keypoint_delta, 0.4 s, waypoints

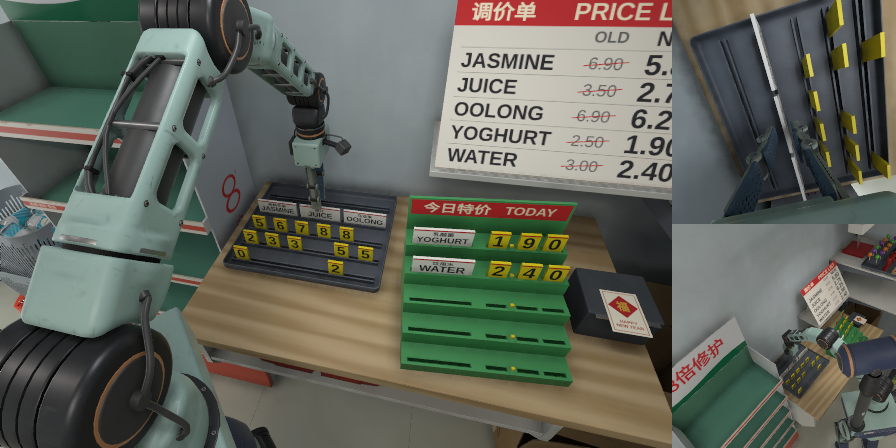R -77 572 718, 0 100 1, -24 1 -97, 26. Base. Camera 658, -4 68 73, 100 5 0

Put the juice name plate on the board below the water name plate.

R501529498501499501501499501
